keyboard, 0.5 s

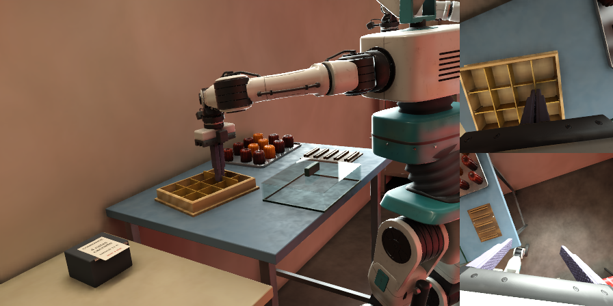R 589 252 1707, 0 100 0, 89 0 45, 128. L -78 465 1343, 0 100 -1, 76 0 65, 1. Base. Camera 508, -3 28 96, 99 10 0

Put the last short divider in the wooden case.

L> f8 x1
